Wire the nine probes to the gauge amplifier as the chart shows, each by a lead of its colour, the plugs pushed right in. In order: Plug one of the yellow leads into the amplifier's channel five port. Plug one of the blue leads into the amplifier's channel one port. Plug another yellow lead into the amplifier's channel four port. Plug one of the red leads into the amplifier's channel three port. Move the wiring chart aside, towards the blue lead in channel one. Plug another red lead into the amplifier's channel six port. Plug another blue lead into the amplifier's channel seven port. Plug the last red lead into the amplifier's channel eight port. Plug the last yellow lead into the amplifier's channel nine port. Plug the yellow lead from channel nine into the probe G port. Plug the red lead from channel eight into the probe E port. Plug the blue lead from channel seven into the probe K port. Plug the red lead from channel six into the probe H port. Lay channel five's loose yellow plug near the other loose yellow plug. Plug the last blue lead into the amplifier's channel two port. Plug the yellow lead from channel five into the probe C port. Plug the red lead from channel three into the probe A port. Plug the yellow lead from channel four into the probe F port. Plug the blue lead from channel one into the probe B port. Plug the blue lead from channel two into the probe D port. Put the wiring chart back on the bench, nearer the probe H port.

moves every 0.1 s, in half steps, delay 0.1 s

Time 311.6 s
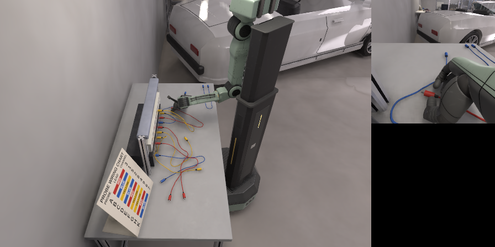C542 R471784602451585520538500592012t522534629i523578631m508552589r486549580e573726584

hold
R500502500
Rt500501500i500498500
Rt500505500i501495500
hold
Ri501495500
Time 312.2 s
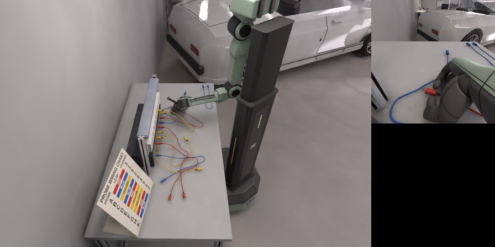C542 R471786602451585520538501593009t523536629i523576631m508552589r486549580e573726584

Ri500495500
Rt499501500i500495500
Rt499502500i500495500
Rt499499500i500499500
Rt500505497i501494496m500500499r500500498
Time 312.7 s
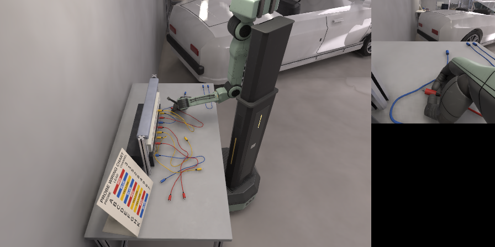C542 R471786602451585520538501592002t523539629i524569631m508552589r486549580e573726584

R500500500t501512493i502488492m500500496r500500496
R500498500t502518491i503484490
R499492499t502515493i503487493m500500496r500500497
R500484500t502512495i502489495m500500496r500500497
R503468500t501507497i498492497m500500496r500500497
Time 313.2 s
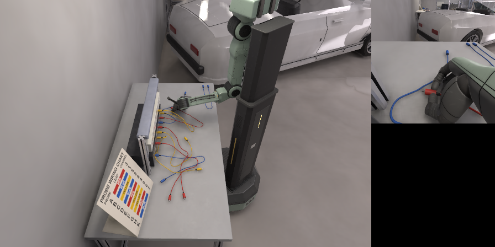C542 R471785602451585520538501593000t523541628i529567630m508552585r486549576e573726584

R506454500m500500496r500501497
R508448497t502509496i500492496m500500496r500501497
R510448495t502511495i501490494m500500496r500501497
R507462496t502513494i501489493r500501497
R504478498t503514493i502487492m500501498r500501497
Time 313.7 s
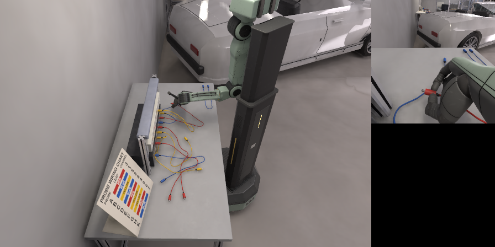C542 R473773602451585519538501593000t522541628i525567631m508552578r486550571e575726585

R501490501i503488493r500501498
Rt502509496i502492495m500501498r500501498
R500500500t501507497i500493496m500501499
hold
hold
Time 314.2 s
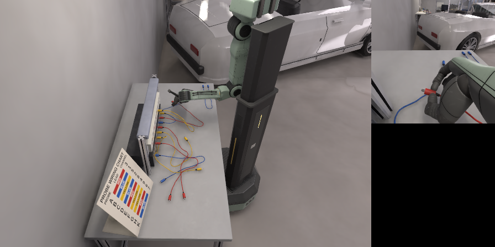C542 R473770602451585520538501593000t523541628i526567631m508554575r486552567e576726585

hold
R498492493499498499500
R495482482496496502500
R493468466490492502500
R490456452486490503500
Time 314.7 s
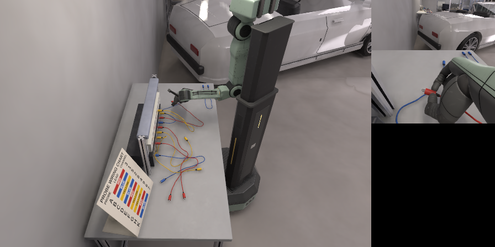C542 R473768599450585518537502593000t523541628i525567631m508554575r486552567e575726585

R487444441483488503500t501509496r500500501
R486438433480486503500t502511495i502491494
R486436430480486503500t502512494i502489493
R485438428480486503500t502514493i502487492
R486440427480484503500t502516492i503485491
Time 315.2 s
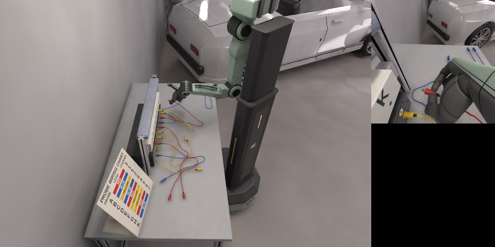C542 R470752582446584498525518595000t523541628i525567630m508554575r486552568e572726584

R486442424480484506500t503518491i504484490
R483446421482482508500
R482452420482480508500t503519491i504482490
R484460417482482508500
R486470413482484505500
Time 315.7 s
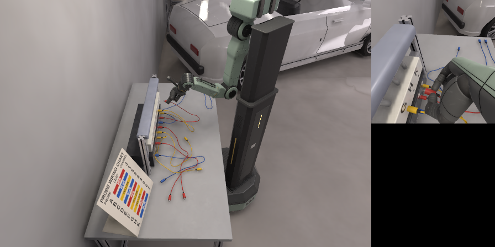C542 R465737559444579475509535593000t523542628i524567631m508554575r486552568e564726579

R490490411484486499500
R496512414486488495500
R500536421487492488500
R502552433491494483500
R494554453495496485500
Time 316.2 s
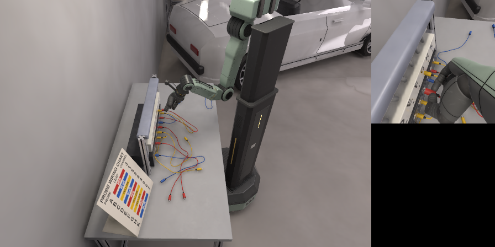C542 R463736535449576459500548588000t523542629i524567631m508554575r486552568e556725573

R484548474497500489500
R480536489
R483522498
R490510502
Rt503517491i504484489
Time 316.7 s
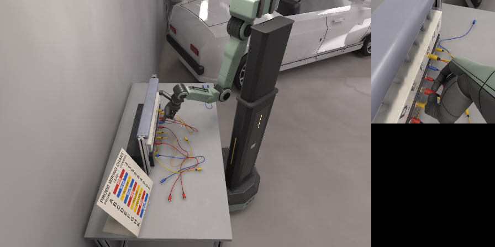C542 R460748527456578456503550587000t523542629i524567631m508554575r486552568e552724570

Rt502512494i503487492m500500499r500501499
Rt501508496i502491495
Rr500500499
R499500501500498497500m500500501
R496500502498494496500
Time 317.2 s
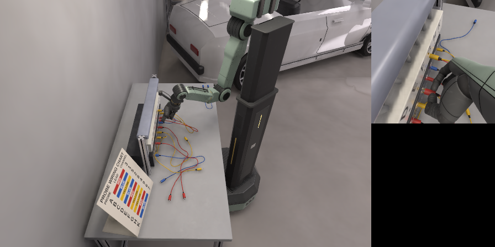C542 R460748528456578456503550587000t523541629i525567631m508554574r486552567e552724570

R496500502498494496500
R496500502500496497500
R493500502501498499500
R492500500
R493500499
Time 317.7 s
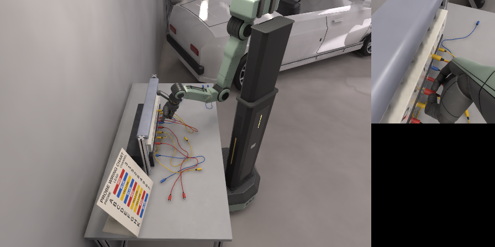C542 R458748528460580454501550586000t523541629i525567631m508554576r486552566e551723570

R494500500
R494500500
R494500500
R494500500
Rt502509496i501490494r500500501
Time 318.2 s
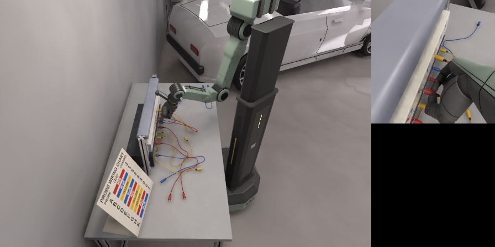C542 R457748528460580454501550587000t523541629i525567631m508554576r486552566e549723569

Rt503511495i502489493
Rt503513494i503487492
Rt503516492i503485490
R494498500t503518491i503483489
R490494499t503519490i502481487
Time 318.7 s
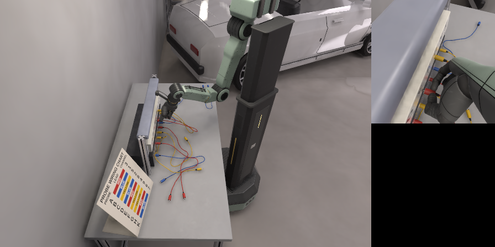C542 R457749528460580455501550587000t524542629i527567631m508554576r486552567e549723569

R489496498i503482488
R487498499
R484498499
R482498499
R482498499
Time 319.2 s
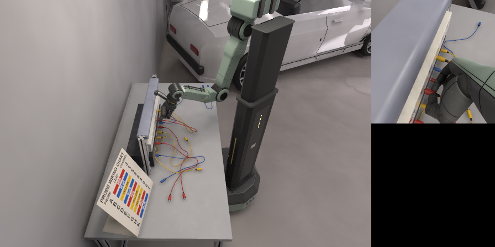C542 R455748528461580455501550587000t522542628i524567631m508554576r486552567e548722569

R482498499
hold
hold
R494498500
R500498500
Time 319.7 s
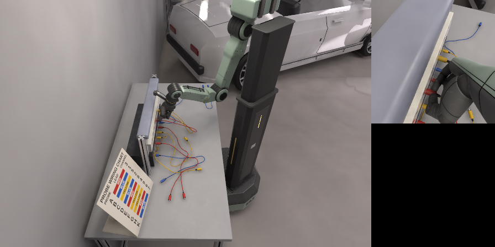C542 R454748528460580455501550587000t522542628i524567631m508554576r486552567e547722568

R501500501
hold
hold
Rt504517491i504484489
Rt503511495i502489493
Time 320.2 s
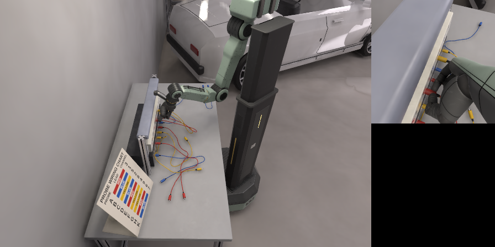C542 R454748528460580455501550587000t523542629i524567631m508554576r486552567e548722569

R500498500t501504498i501496498
Rt500499500i500501500
hold
R501498499t500499500
R508492500t500499500i500501500
R516482507501500501500t500497500i500503500
R518466522504502507500t500496500i499506499m500499504r500498503
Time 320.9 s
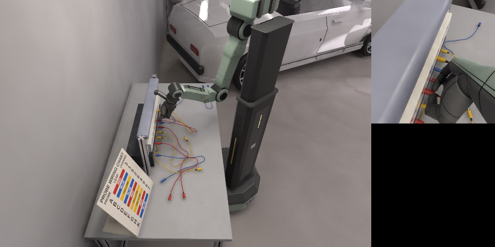C542 R456747528460580455501550587003t522540629i524570632m508554576r486552567e548722569

R514454541507504512500t500501500i500503499m500499507r500499506
R509444558511508518500t500498500i499504499m500500507r500499506
R507438572513510521500t500495500i499505500m499500507r500499507
R507438578516512521500t500495500m499499506r500499505
R508442582515516519500t500498500m500499505r500498505
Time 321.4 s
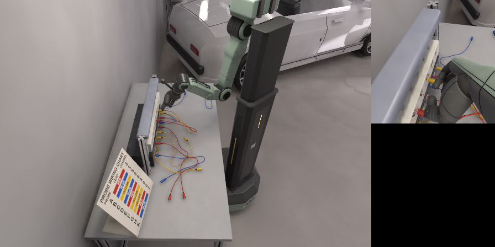C542 R458732543446576465500542591011t522535629i523577631m508553585r486550576e553724572

R511450585515518516500
R513458589516520515500m500500502
R517468593513522512500
R519476594513524509500
R520486596513526507500
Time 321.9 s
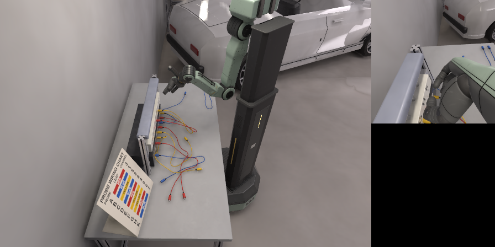C542 R461720569431571485511530595012t522534629i523579631m508552590r486548580e560725577

R522494597513528504500
R524504597510530501500
R527512594508530500500
R530522594508532497500
R531530590507532493500
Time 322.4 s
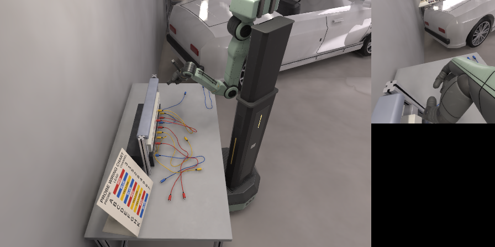C542 R468720596430570510535522591012t522534629i523579631m508552590r486548580e566726582

R531534578504528493500
R529534566504524493500
R523524546503518494500
R515516528503512497500
R506510514501506499500
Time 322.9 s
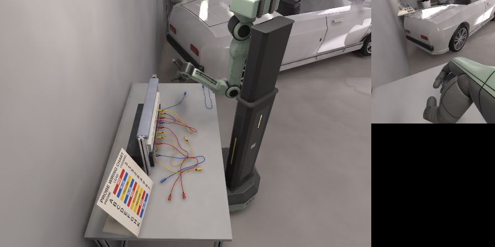C542 R476727615437573526554518582012t522534629i523579631m508552590r486548580e571726583

hold
hold
hold
B499500502
B496500509
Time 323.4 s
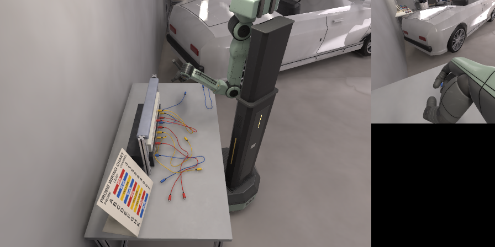C542 R476728616438574527556517581012t522534629i523579631m508552590r486548580e571726583

B493500518
B489500528
R501500496 B485500537
B482499544
B479499550
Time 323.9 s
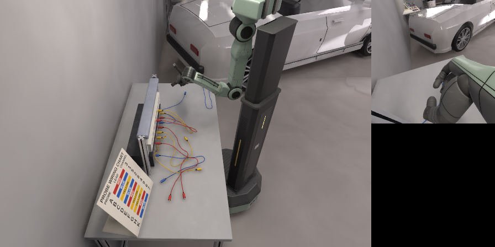C542 R476729600436574521547517586012t522534629i523579631m508552590r486548580e573726579

B477499554
R502498499 B475499559
B474499562
B474498563
R500500500 B474498563
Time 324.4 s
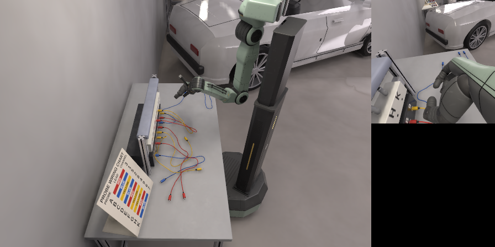C542 R481728566433574506527517595012t522534629i523579631m508552590r486548580e580726567

B475499559
B477499555
B478499552
B481499546
B484499539
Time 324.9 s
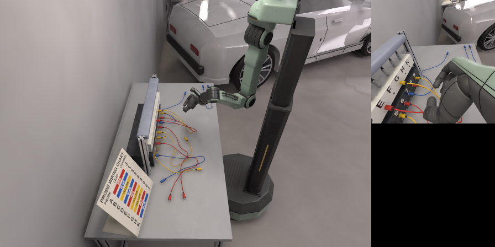C542 R494728534433574491506517598012t522534629i523579631m508552590r486548580e590726557

B487499531
B491499522
R498500502 B495500512
R497500505
hold
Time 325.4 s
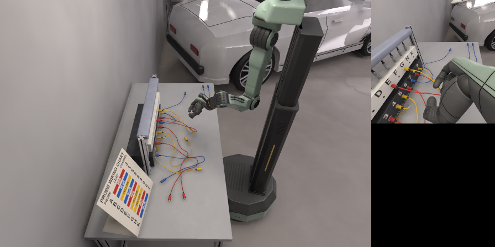C542 R501728522434574485497517599012t522534629i523579631m508552590r486548580e596726553

hold
hold
R502500498
hold
hold
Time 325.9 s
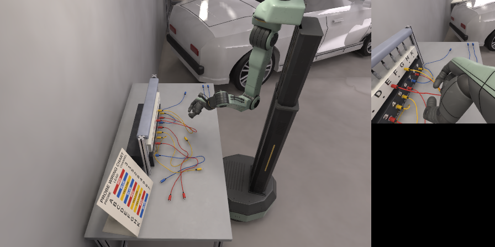C542 R500728522434574485497517598012t522534629i523579631m508552590r486548580e596726553

R498504511500504500500
R496510525500510498500
R495518548501516496500
R490526567501524496500
R487532582501530496500
